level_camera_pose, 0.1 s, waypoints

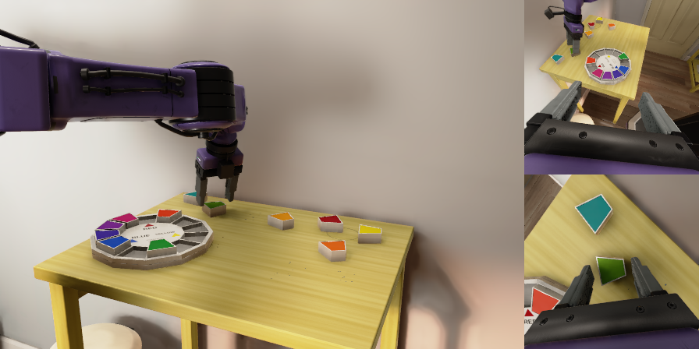R -108 341 1041, -15 95 27, 88 0 47, 62. L -504 132 889, 82 56 -12, -21 10 -97, 94. Camera 382, 0 27 96, 100 0 0
R473585510485595527588500547062 L374533472582556488479510403094

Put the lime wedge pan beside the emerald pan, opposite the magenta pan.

R473588510485595528588500547062
